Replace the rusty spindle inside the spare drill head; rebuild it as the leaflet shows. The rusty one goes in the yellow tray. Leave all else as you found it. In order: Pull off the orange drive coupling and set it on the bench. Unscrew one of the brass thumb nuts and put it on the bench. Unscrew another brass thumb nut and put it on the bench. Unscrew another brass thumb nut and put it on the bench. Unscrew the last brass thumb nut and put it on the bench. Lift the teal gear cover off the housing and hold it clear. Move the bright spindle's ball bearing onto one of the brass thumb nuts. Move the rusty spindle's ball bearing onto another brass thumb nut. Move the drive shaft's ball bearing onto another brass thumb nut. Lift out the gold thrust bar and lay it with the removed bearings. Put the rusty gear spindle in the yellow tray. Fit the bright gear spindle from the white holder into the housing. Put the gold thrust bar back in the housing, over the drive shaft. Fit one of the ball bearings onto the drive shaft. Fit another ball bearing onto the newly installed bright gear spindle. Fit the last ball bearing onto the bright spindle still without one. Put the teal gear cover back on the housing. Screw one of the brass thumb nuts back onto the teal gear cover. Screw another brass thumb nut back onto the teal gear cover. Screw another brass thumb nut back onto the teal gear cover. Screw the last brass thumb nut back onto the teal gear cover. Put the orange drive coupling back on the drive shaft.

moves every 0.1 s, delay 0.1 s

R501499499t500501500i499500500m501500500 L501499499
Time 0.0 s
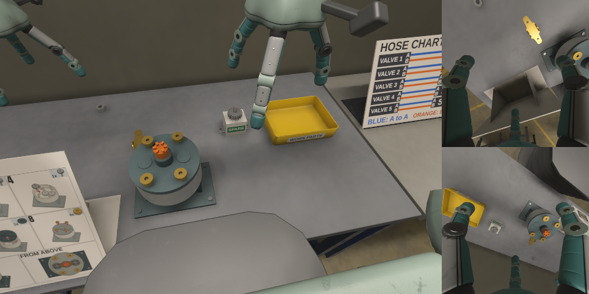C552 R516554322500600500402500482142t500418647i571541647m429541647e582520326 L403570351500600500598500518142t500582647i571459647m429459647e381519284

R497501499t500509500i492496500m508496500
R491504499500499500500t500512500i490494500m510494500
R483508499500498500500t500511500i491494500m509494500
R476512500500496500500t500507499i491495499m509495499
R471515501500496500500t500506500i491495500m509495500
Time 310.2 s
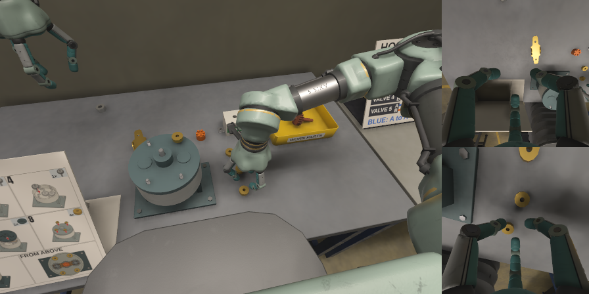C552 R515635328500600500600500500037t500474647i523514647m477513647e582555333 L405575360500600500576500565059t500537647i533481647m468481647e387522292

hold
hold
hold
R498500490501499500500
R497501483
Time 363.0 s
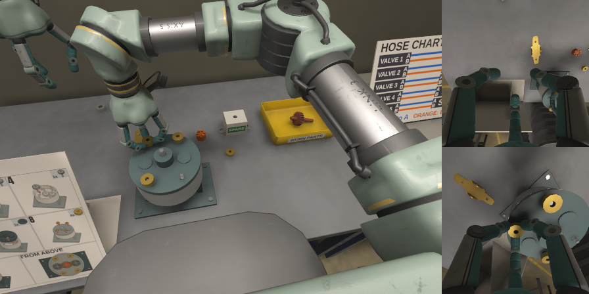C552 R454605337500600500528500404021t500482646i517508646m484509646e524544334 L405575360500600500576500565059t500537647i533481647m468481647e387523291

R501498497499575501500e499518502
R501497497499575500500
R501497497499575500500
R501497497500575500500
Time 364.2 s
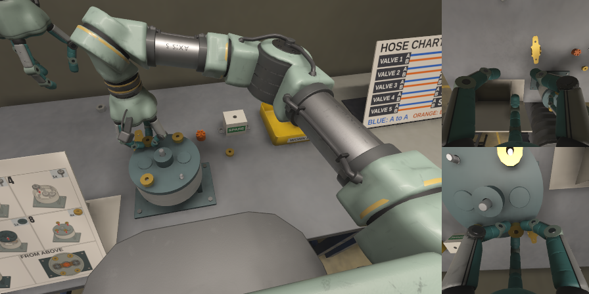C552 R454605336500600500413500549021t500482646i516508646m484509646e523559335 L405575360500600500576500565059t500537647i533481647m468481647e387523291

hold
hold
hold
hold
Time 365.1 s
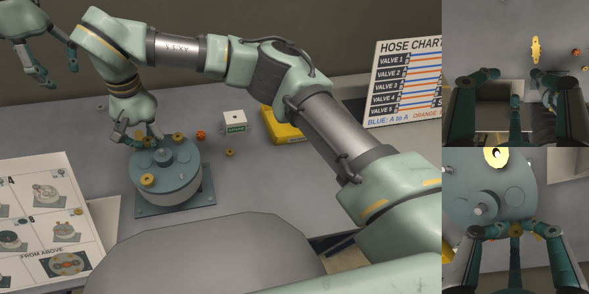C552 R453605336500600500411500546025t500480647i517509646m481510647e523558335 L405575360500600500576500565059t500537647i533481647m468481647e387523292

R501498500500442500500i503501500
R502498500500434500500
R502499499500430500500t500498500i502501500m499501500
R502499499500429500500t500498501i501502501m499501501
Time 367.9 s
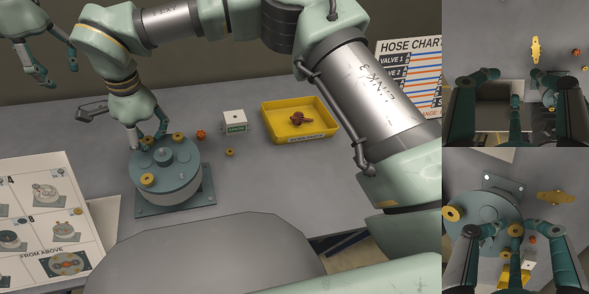C552 R454604336500600500493500600034t500475647i521513647m478512647e523532332 L405575360500600500576500565059t500537647i533481647m468481647e387523292

hold
hold
hold
R501499499500501500500t500505500i496497500m505498500
R501499499500503500500
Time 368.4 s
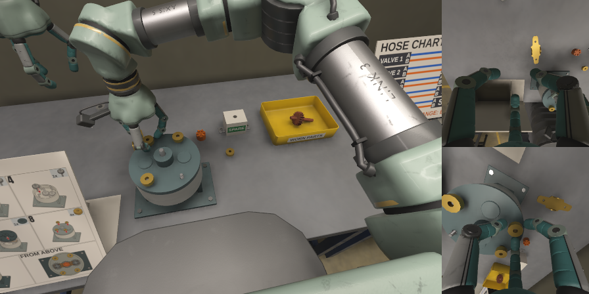C552 R453604336500600500488500599033t500475647i521513647m479512647e523532332 L405575360500600500576500565059t500537647i533481647m468481647e387523292

R502499499500507500500t500505500i495497500m505497500
R502499499500514500500t500502499i497498499m503498499
R502499499500527500500t500508496i491495495m510494495e499507502
R501499499500540501500t500512494i485492491m515491491
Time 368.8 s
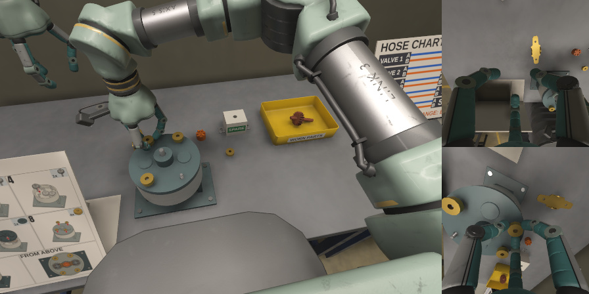C552 R454604336500600500497500600024t500480647i518509647m483510647e523532332 L405575360500600500576500565059t500537647i533481647m468481647e387523292

R501499499500555501500t500513495i483492491m516490491
R501498499500565500500t500512495m515490491
R502498499500572500500
R502498499500574500500t500512494i483493491m516489490
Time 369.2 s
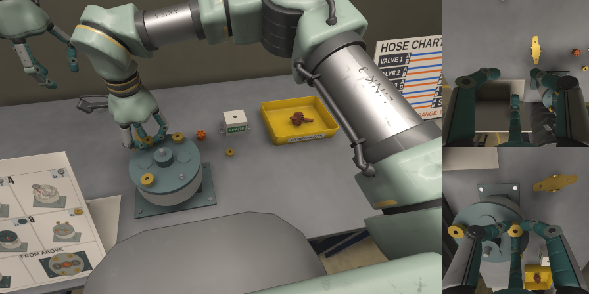C552 R453605336500600500554500584021t500482646i517508646m484510646e523534332 L405575360500600500576500565059t500537647i533481647m468481647e387523292

R502498499500575500500t500514493i480492489m518487488e501512503
R502498499500575500500t500516492i478491488m520486487
R502498499500576500500t500517491i477490486m521485486
R501498498500576500500i477491487
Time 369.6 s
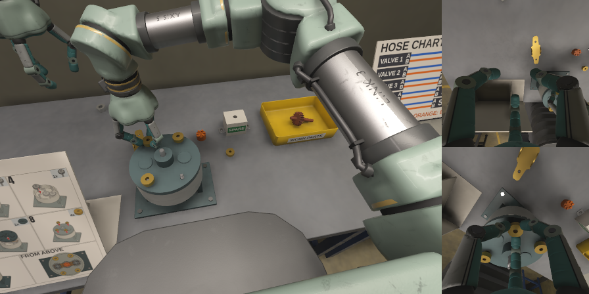C552 R454605336500600500598500518020t500482646i516508645m484510646e524538333 L405575360500600500576500565059t500537647i533481647m468481647e387523291

R501498498500576500500
R501498498500575500500
R501498498500575500500
R501498498500575500500
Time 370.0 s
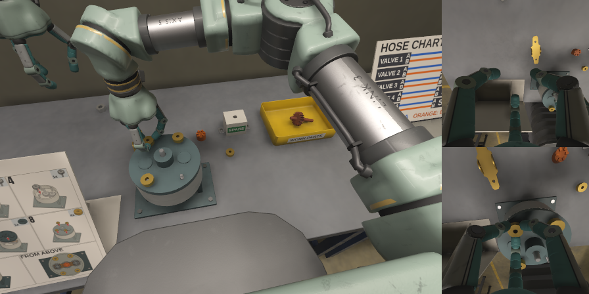C552 R454605336500600500579500439020t500482646i516508645m484510646e524541334 L405575360500600500576500565059t500537647i533481647m468481647e387523291

R501498498500575500500e499516502
R501498498500575500500
R501498498500576500500
R501498498500576500500
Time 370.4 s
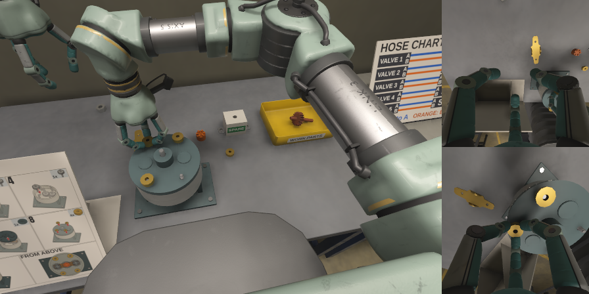C552 R454605336500600500508500400020t500482646i516508645m484510646e524545334 L405575360500600500576500565059t500537647i533481647m468481647e387523291

R500498498500576501500
R500498498500575501500i477492487
R500498499500575501500
R500498499500575500500
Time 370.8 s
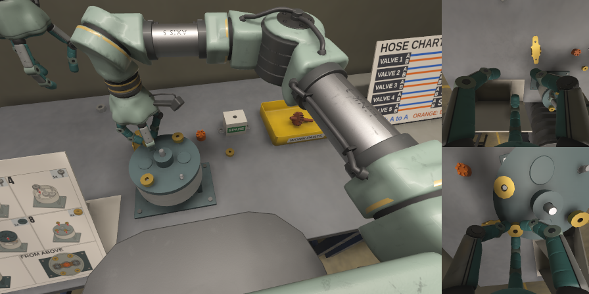C552 R454605336500600500432500427020t500482646i516508645m484510646e524550335 L405575360500600500576500565059t500537647i533481647m468481647e387523291

R500498499500575500500e496520500
R500498499500575500500
R500498499500576501500
R501498499500572501500
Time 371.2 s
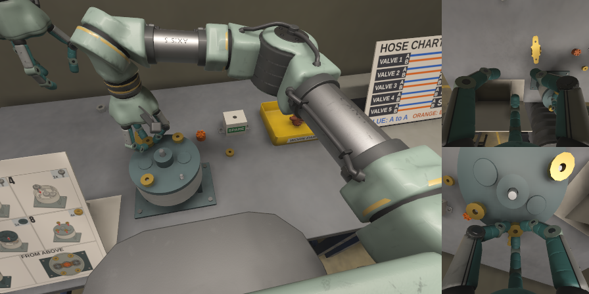C552 R454606336500600500400500501020t500482646i516508645m484510646e523556335 L405576360500600500576500565059t500537647i533481647m468481647e387523292

R501498499500553501500e496517499
R501498500500530500500
Rt500514493i480494489m519487488
Rt500512494i482496491m516488490
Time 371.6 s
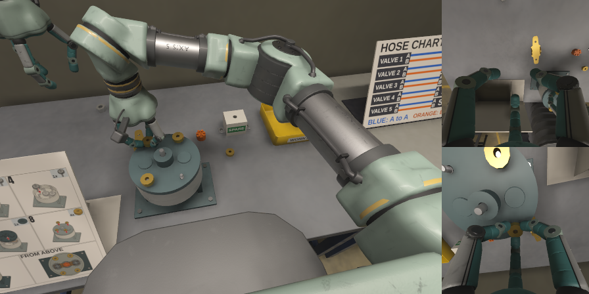C552 R454604336500600500416500554020t500482645i516508645m484510646e523558335 L405574360500600500576500565059t500537647i533481647m468481647e388522292

Rt500511495i483497492m515489491
Rt500513494i481495491m518488490
R501498500500498501500t500507497i490497496m510494495
R501498500500496500500t500501500i500499500m501500500
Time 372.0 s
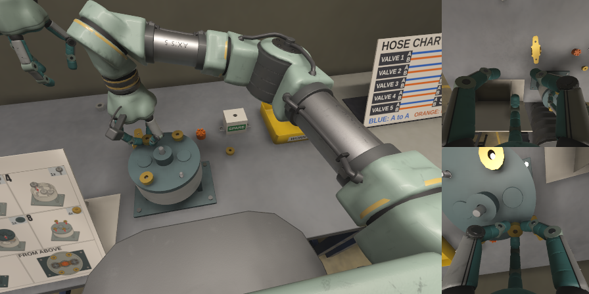C552 R454603336500600500417500555021t500482646i515509646m483509646e523558335 L405573360500600500576500565059t500537647i533481647m468481647e388522292

R501498500500488500500t500499500i501500500m499501500
R501498500501477500500t500498500i502501500m498501500
R501499499501463500500t500497499i503502499m498502499
R502499499500448500500
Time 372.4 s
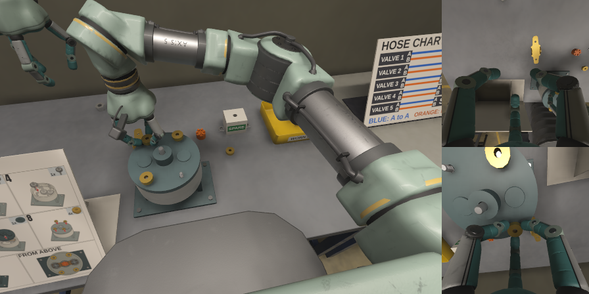C552 R453603337500600500409500542026t500478646i518510646m481510646e523556335 L405573360500600500576500565059t500537647i533481647m468481647e388522292

R502499499500438500500
R502498499500432500500t500499500m499501500
R501498499500430500500t500498501i502501501m498501501
R501498498500429500500e500486499
